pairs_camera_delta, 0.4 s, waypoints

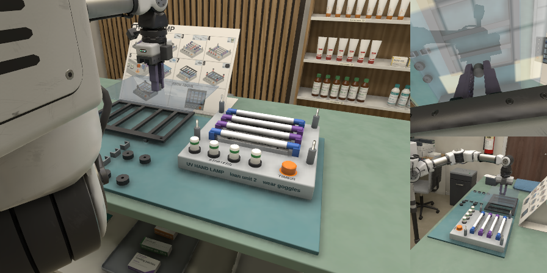R -135 -146 794, -1 88 48, 37 -44 82, 17. Base. Camera 394, 1 -88 -48

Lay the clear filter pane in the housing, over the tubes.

position x=+135 y=+19 z=-55 rotation rx=-0.1 ry=+0.2 rz=-0.1 grip=-17 | base forward=+0 left=+0 turn_left=+0.0
